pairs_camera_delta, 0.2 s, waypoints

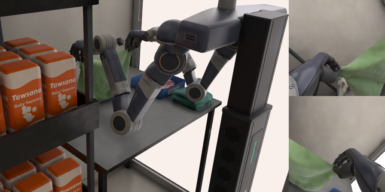R -74 -229 1591, -47 67 58, -62 -71 32, 0, tips 16 43 123, 22 57 126, 4 55 124, -12 52 122, -28 54 109. L -267 -157 1410, -35 62 70, 54 75 -39, 0, tips 15 -45 121, 21 -58 125, 4 -56 124, -13 -53 122, -28 -55 109. Base. Camera 1560, 6 -90 -44

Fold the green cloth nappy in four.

R: position x=+14 y=+20 z=-7 rotation rx=-0.9 ry=+0.5 rz=-1.0 thumb thumb_x=+2 thumb_y=+18 thumb_z=-8 index index_x=-1 index_y=-12 index_z=-5 middle middle_x=-1 middle_y=-4 middle_z=-1 ring ring_x=+0 ring_y=+0 ring_z=+0 | L: position x=+14 y=+20 z=-8 rotation rx=-1.1 ry=+0.3 rz=-0.8 thumb thumb_x=+2 thumb_y=-11 thumb_z=-5 index index_x=-1 index_y=+9 index_z=-3 middle middle_x=+0 middle_y=+2 middle_z=-1 little little_x=+0 little_y=+0 little_z=+0 | base forward=+0 left=+0 turn_left=+0.0
